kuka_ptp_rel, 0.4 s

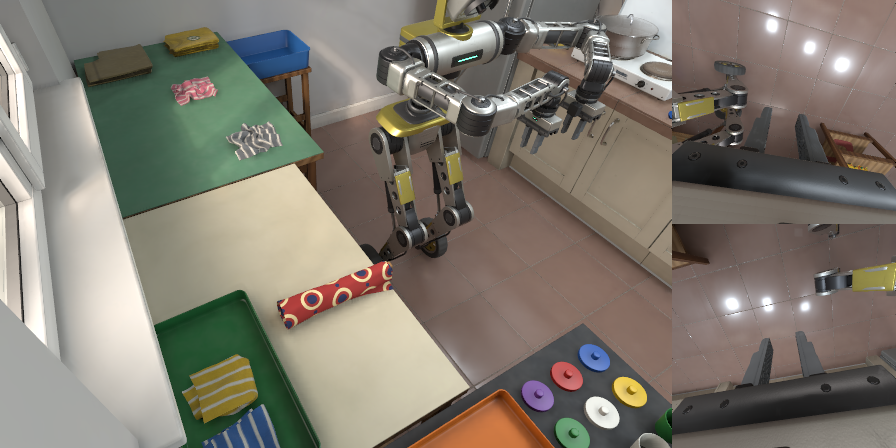R joints 86 -7 -88 89 86 -92 6, 332 122 128, 0 0 -100, -100 0 0, 31. L joints 76 74 -77 126 87 -93 -39, 343 294 130, -1 1 -100, 100 1 -1, 32. Torso joints 375. Base. Camera 1002 -947 919, -61 34 -72, 49 87 0

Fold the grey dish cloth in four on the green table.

R: PTP_REL {A1 0.06, A2 0.11, A3 0.02, A4 0.34, A5 -0.01, A6 -0.07, A7 0.22}
L: PTP_REL {A1 -0.02, A2 0.13, A3 0.06, A4 0.31, A5 -0.01, A6 0.14, A7 -0.32}
SET_base({forward -7.8, left -0.1, turn_left 1.15})
